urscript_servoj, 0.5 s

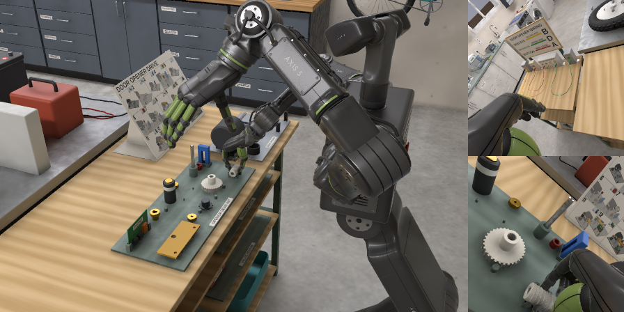R joints 83 52 -106 122 37 -67 85, 457 -179 38, -1 0 -100, 100 1 -1, 9, tips 15 29 124, 16 62 125, 6 44 71, -10 40 63, -21 39 57. L joints 28 130 19 104 111 -102 54, 271 417 507, 0 1 -100, -77 -64 0, 96, tips 15 12 123, 21 -106 124, 4 -106 125, -13 -107 122, -28 -104 102. Torso joints 448. Base. Camera -101 1146 939, 33 -79 -51, -92 -38 -1
servoj([1.4541, 0.9090, -1.8432, 2.1217, 0.6467, -1.1622, 1.4816]) # right
rq_move(231) # right
set_thumb([0.015, 0.029, 0.124]) # right
set_index([0.016, 0.062, 0.125]) # right
set_middle([0.006, 0.044, 0.071]) # right
set_ring([-0.010, 0.040, 0.063]) # right
set_little([-0.021, 0.039, 0.057]) # right
servoj([0.4915, 2.2627, 0.3342, 1.8145, 1.9324, -1.7783, 0.9340]) # left
rq_move(0) # left
set_thumb([0.015, 0.012, 0.123]) # left
set_index([0.021, -0.106, 0.124]) # left
set_middle([0.004, -0.106, 0.125]) # left
set_ring([-0.013, -0.107, 0.122]) # left
set_little([-0.028, -0.104, 0.102]) # left
set_torso([0.448])
set_base([0.000, 0.000, 0.0000])

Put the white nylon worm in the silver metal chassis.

servoj([1.4809, 0.9151, -1.8249, 2.1400, 0.6862, -1.1844, 1.4647]) # right
rq_move(255) # right
set_thumb([0.017, 0.048, 0.118]) # right
set_index([0.019, 0.045, 0.119]) # right
set_middle([0.006, 0.044, 0.066]) # right
set_ring([-0.010, 0.040, 0.058]) # right
set_little([-0.021, 0.040, 0.053]) # right
